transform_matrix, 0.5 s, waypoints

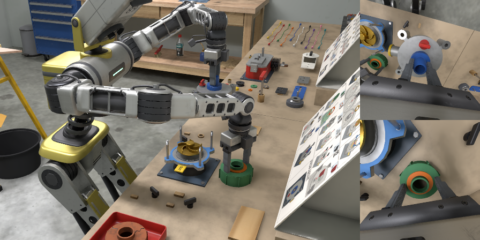R 532 -58 52, 0 0 -100, 58 81 0, 74. L 399 190 231, 0 0 -100, 10 99 0, 31. Base. Camera 665 -1103 728, -26 85 -45, 96 29 0
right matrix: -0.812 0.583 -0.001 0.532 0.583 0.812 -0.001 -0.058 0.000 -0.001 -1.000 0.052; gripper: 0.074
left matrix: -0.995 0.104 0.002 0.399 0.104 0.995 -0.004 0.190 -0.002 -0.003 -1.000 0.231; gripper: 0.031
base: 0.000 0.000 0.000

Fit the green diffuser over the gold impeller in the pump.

right matrix: -0.812 0.584 0.002 0.531 0.584 0.812 0.001 -0.059 -0.001 0.002 -1.000 0.056
left matrix: -0.995 0.104 0.003 0.399 0.104 0.995 -0.004 0.190 -0.003 -0.003 -1.000 0.233; gripper: 0.021
